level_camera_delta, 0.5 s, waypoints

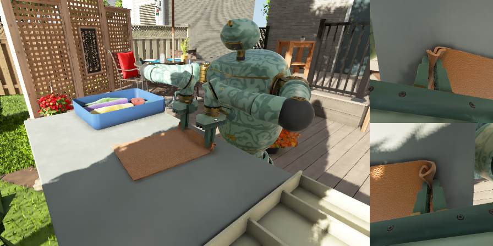R 2 401 904, -4 100 -1, 76 4 65, 7. L 100 401 746, -2 100 -3, -82 -4 -58, 10. Base. Camera 1232, 0 39 92, 100 -1 0

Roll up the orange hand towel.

R475480486522500464501 L479483487522500464495 B500500500
